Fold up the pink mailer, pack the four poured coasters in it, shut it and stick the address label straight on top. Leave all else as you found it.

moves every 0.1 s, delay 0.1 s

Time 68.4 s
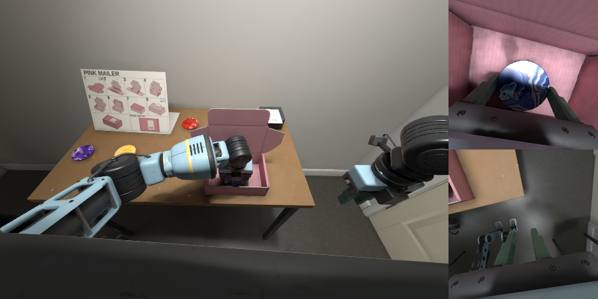C550 R582602291500600500600500499030e642552243 L510645333501599517600500498094e437587298

L499503500500500500517
hold
hold
hold
L500496500e499495503
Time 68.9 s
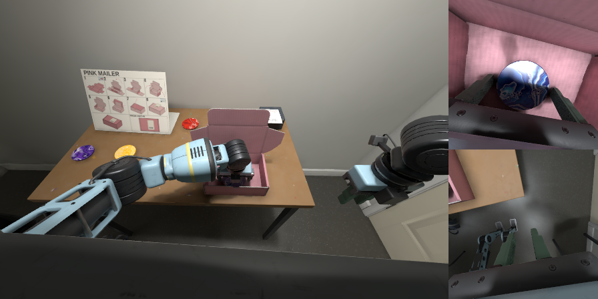C550 R582602291500600500600500499030e642552243 L509647334501598517600500498110e437588298

L500477500e497488507
L499456500e495482510
L494448499e491479511
L487452499e486480509
L472465501e473485504
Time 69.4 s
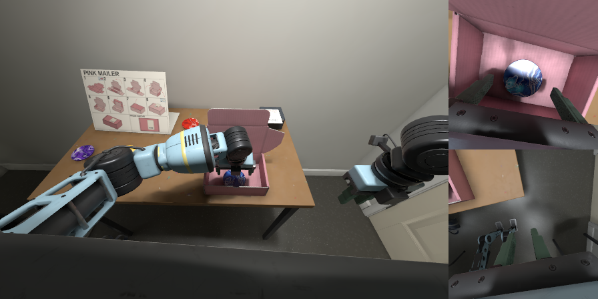C550 R582601291500600500600500499030e642552243 L508629333501598518600499498110e433579302

L457480504500500500500
L448493505501500500500
L446500505502500500500
L447503505502500500500
L447502505502500500500e453494484
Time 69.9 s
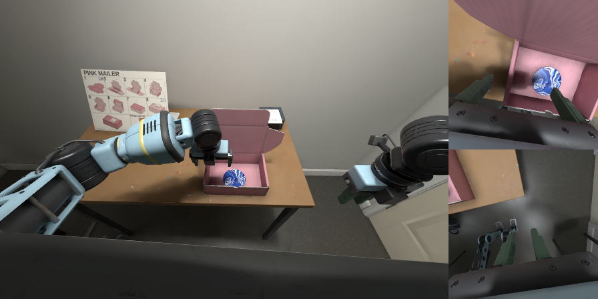C550 R582602291500600500600500499030e642552243 L486621335501598519600499498110e413577299

L446502505503500501500
L446502506503500501500
L447502508502500500500
L447503510502500500500
L449502514503500500500
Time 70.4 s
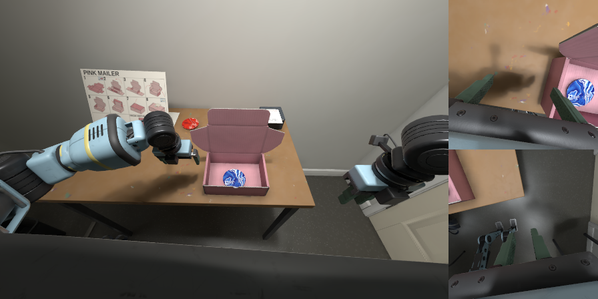C550 R582601291500600500600500499030e642552243 L457622338501597524600500498110e389574288

L449502517503500500500e472488478
L450503519502500500500e477488481
L450502520502499500500e481490482
L450503520503499500500e484492483
L450502520503500500500
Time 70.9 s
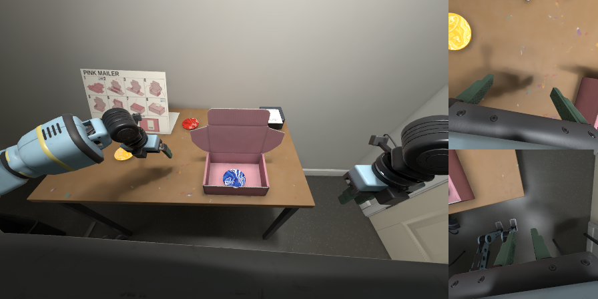C550 R582601291500600500600500499030e642552243 L428623347501596528600499498110e374568276

L450503520503500501500
L450502521503500501500
L450503520503500500500
L451503520503500500500
L450502521503500500500
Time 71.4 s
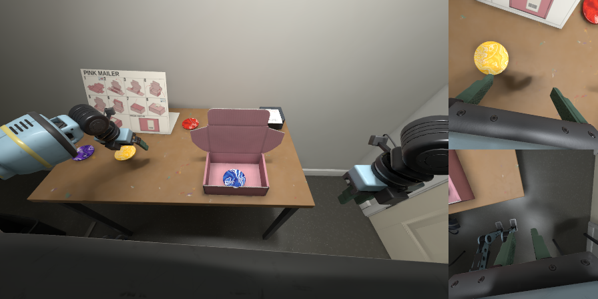C550 R582602291500600500600500499030e642552243 L398625359501594534600500498110e369565269

L453505520503500500500
L465521514e504504504
L479535508
L492526503
hold
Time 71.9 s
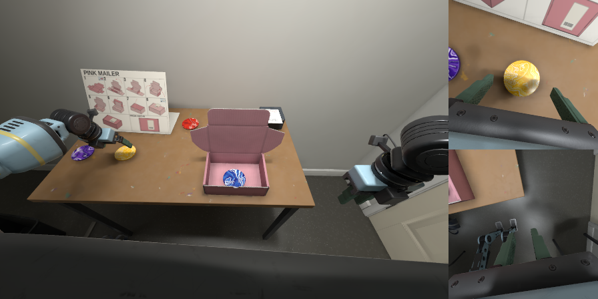C550 R582601291500600500600500499030e642552243 L379635366502593536600499498110e371569271

L500499500
hold
L500503501
L503515505
L505528507
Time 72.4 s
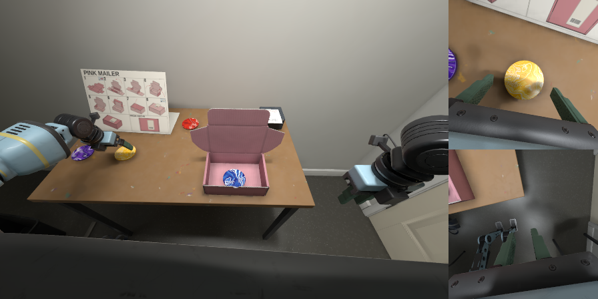C550 R582601291500600500600500499030e642552243 L379637367501593537600499498110e372570272

L504530505
L502523501
L501512500501500500500
hold
L500503500500500500474
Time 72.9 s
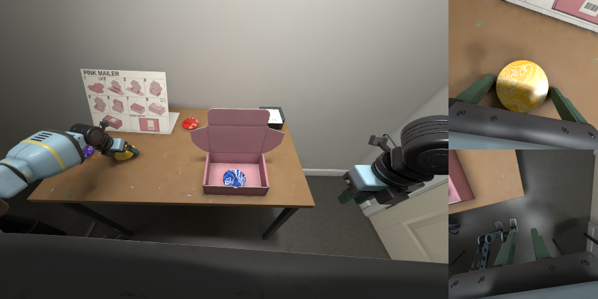C550 R582601291500600500600500499030e642552243 L381647369501593538600500498110e376575275

hold
hold
hold
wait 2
L500491500
L500470500
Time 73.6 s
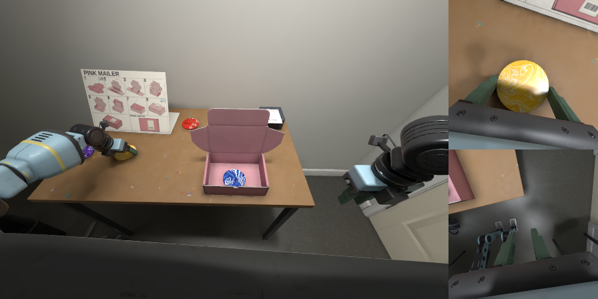C550 R582602291500600500600500499030e642552243 L381647369501593538600500498093e376574275

L499463501
L500480499
hold
L500500501
hold
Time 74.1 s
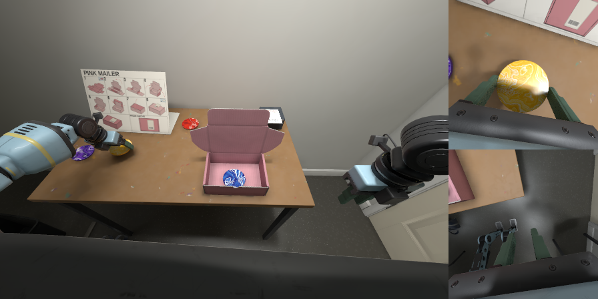C550 R582601291500600500600500499030e642552243 L381637368501593537600500498093e373570273

L502488499
L505468498e492484497
L515462493
L533476485
L545491480
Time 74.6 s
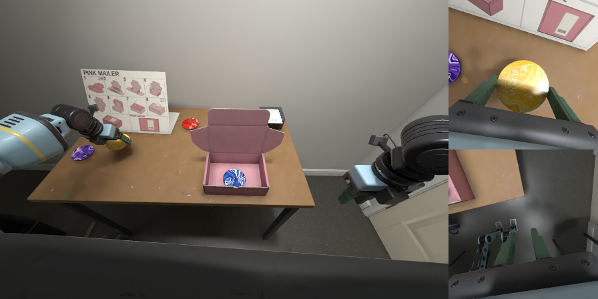C550 R582601291500600500600500499030e642552243 L386625366501593538600500498093e369565270

L549497479
L549498478
L549499478499500499500
L549499479
L548498479e507504509
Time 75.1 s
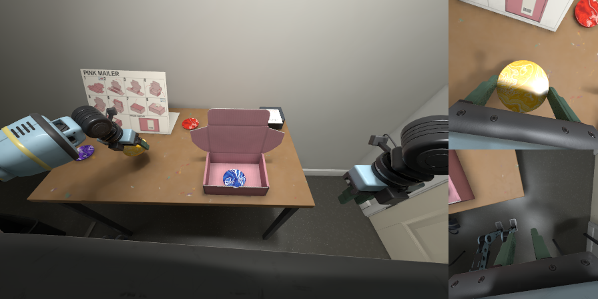C550 R582601291500600500600500499030e642552243 L412623354501593537600500498093e370567271

L549498478e509504511
L549498478e513507513
L549499479e516510515
L549499480e519512518
L550498482e523512521
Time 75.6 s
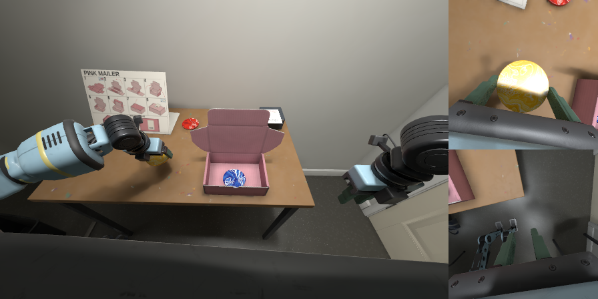C550 R582602291500600500600500499030e642552243 L437623344501593537600500498093e376570277

L551497484
L552496488
L553496492
L552496494
L552496495e543505522
